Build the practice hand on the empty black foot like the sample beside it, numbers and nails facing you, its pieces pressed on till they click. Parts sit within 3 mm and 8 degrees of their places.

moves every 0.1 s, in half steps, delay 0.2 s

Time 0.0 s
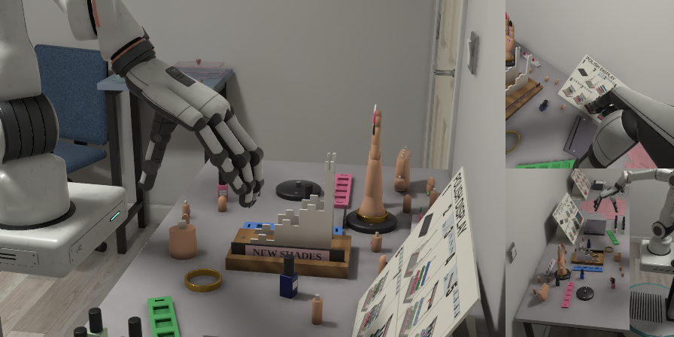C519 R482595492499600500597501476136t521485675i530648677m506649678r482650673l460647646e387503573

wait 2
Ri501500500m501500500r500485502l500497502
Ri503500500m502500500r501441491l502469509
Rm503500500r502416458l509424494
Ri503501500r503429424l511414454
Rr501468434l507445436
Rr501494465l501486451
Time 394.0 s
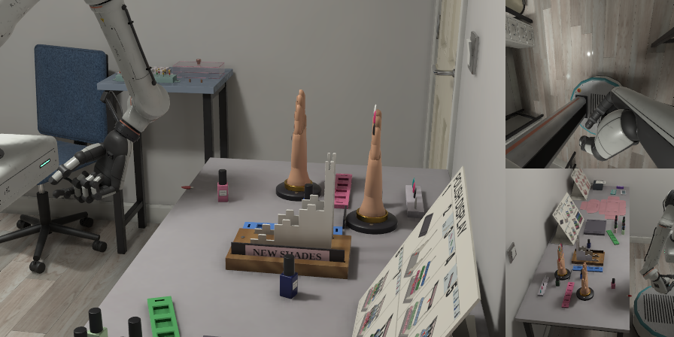C519 R386649632425516436502598521006t521546676i522585678m509562605r486557594l470555584e406514627

R510502451445492471500m500500501l500500501
R516500455448492468500
R522498461454490462500
R528498463456488458500
R533498468460488456500r500501500
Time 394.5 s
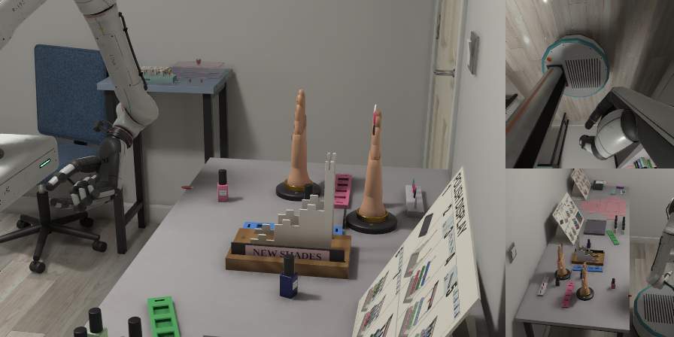C519 R389649620430504429531591474005t521547677i522585678m509562606r486557594l470555585e402519635

R535498474464488456500
R521498485479490473500
R508498494492494490500
hold
hold
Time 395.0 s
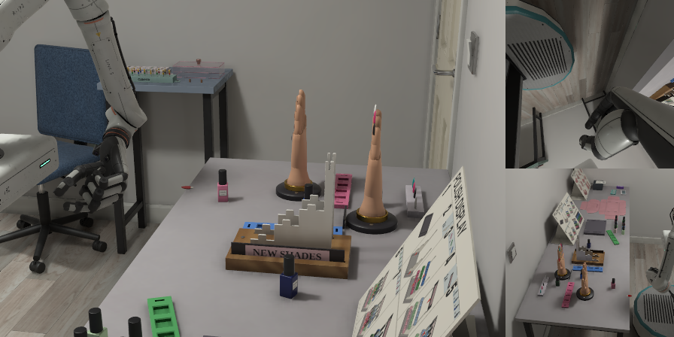C519 R397648614437505423558569457005t521547677i522585678m509562606r486557594l470555585e399523639

hold
hold
hold
R500500498
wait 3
R518498493489494479500
R537496488480488455500
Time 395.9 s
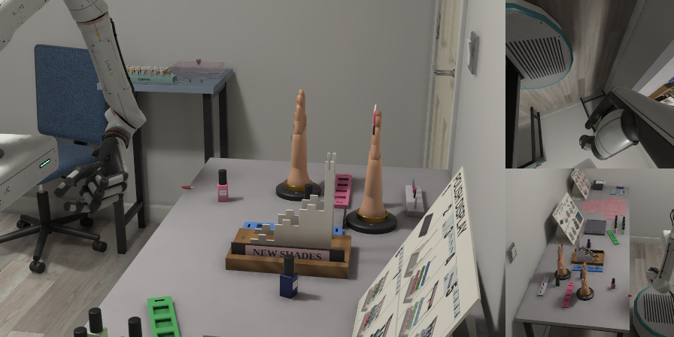C519 R397648614437505422558569457005t521547677i522585678m509562606r486557594l470555585e399523640

R548494490477486445500
R552492494479484443500
R552494502485480443500
R555494509489478440500
R555492515491478442500
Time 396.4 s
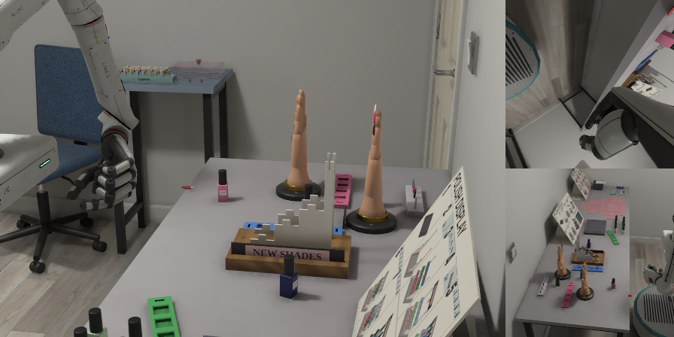C519 R410648612453518414587527458005t521547677i522585678m509562606r486557594l470555585e394526644

R553492519495478444500
R551494526499476444500
R552494532503474442500
R548494538507472444500
R546494542511472443500
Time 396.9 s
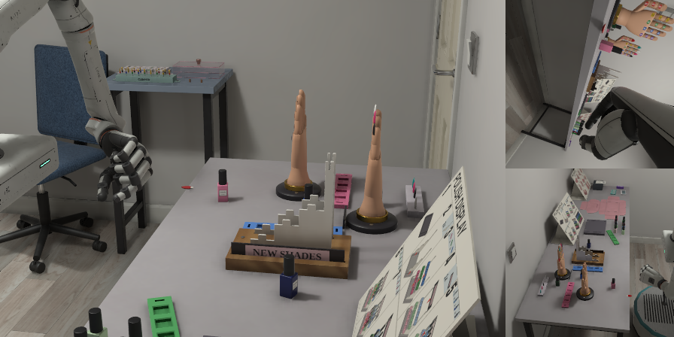C519 R426647619485534407594477476005t521547677i522585678m509562606r486557594l470555585e389531649

R544494548513470445500
R541496552515470447500
R535496558520468449500
R531496561524468451500
R527496565526466453500
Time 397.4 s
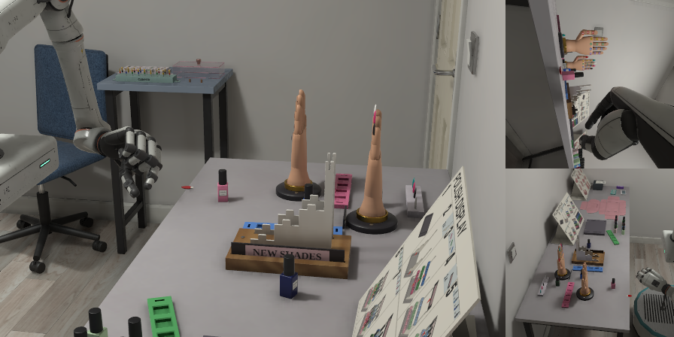C519 R440646633529544415576436493005t521547677i522585678m509562606r486557594l470555585e383538654

R521498567528466457500
R513498569530466459500
R509496568530466463500
R505496554525472471500
R502498540519478479500
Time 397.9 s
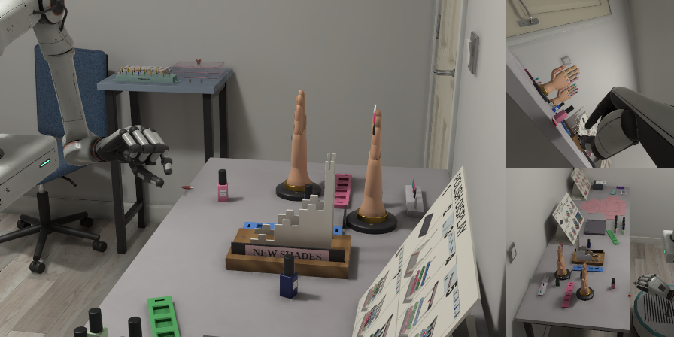C519 R447646651566545439551414492005t521547677i522585678m509562606r486557594l470555585e377546658

R501498520510486490500
R500498508504494496500
R500498500
hold
hold
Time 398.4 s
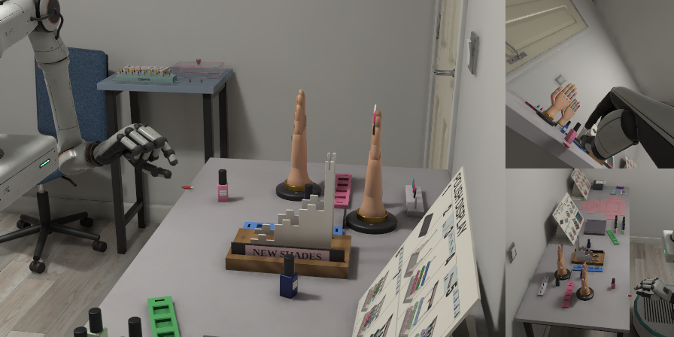C519 R448645660579541455540409488005t521547677i522585678m509562606r486557594l470555585e376549659

R502516498
R502534498
R504542496
R506540496
R514534495
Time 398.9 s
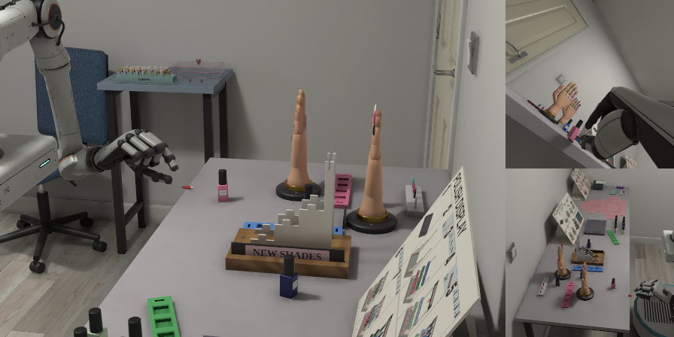C519 R449652659579541454540409488005t521547677i522585678m509562606r486557594l470555585e376555660

R520528495
R520518493
R516508495
R512502495
R512500495
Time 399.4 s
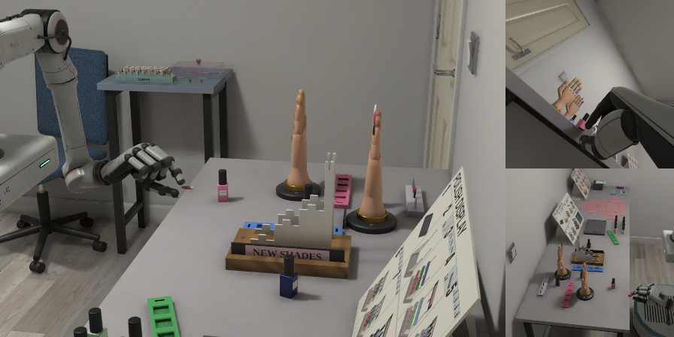C519 R453658658579541454540409488005t521547677i522585678m509562606r486557594l470555585e380561659

R514498497
R512498497
R508498498
hold
hold
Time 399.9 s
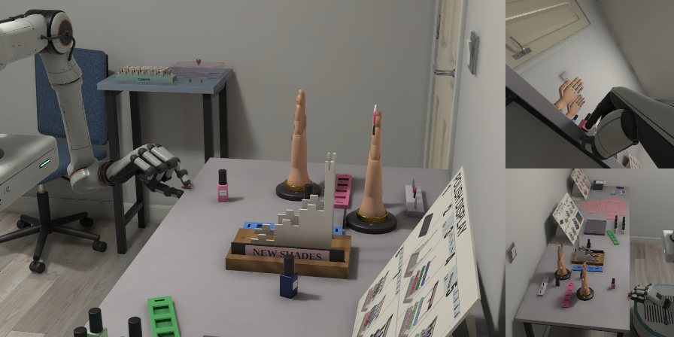C519 R456658658579542455541409488005t521547677i522585678m509562606r486557594l470555585e382561659

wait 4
R502498498t500505500i500496500
hold
R500498498t500505500i500495500
Rt500505500i501495500
Rt500505500i501495500
Rt500505500i501495500
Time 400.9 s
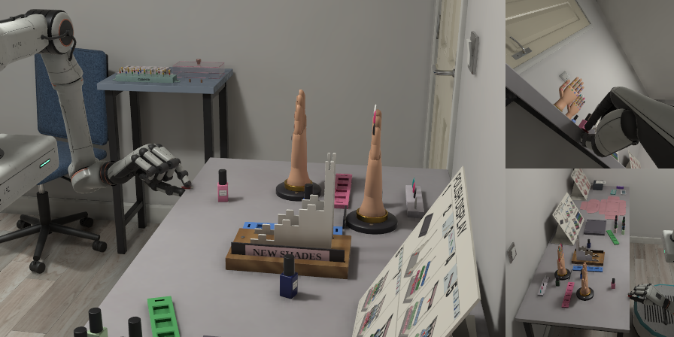C519 R456658658579541455541409488000t522552677i523581678m509562606r486557594l470555585e382561659

Rt500501499i500498499
Rt500504498i500494498m500500498r500500498l501500498
Rt500508497i501491496m500499495r500500496l501500496
Rt501510497i502490496r500500496l501501496
R500500498m500500495r500500496l501501496
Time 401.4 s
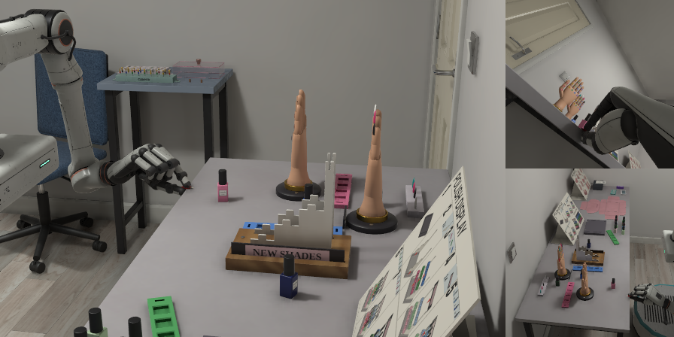C519 R456658658579541455540409488000t522555676i523578678m509562605r486557593l470555584e382561659

Ri502490497m500500495r500500496l501501496
Rr500500496
Rt501507498m500500496r500501496l500501497
Rm500500496r500501496l500501497
hold
